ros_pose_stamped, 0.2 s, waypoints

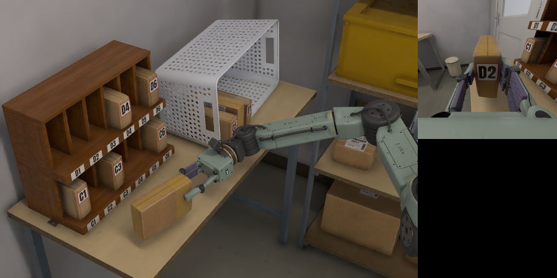R 812 56 112, 24 96 -13, 97 -24 0, 44. Base. Camera 210 920 1037, 42 -69 -59, -85 -52 1
pose: {position: {x: 0.8125, y: 0.0556, z: 0.1124}, orientation: {x: -0.591, y: -0.464, z: -0.519, w: 0.408}}
gripper: {position: 0.0444}
base: {forward: 0.0000, left: 0.0000, turn_left: 0.000}

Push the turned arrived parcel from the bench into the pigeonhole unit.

pose: {position: {x: 0.8159, y: 0.0652, z: 0.1344}, orientation: {x: -0.627, y: -0.408, z: -0.555, w: 0.363}}
gripper: {position: 0.0348}
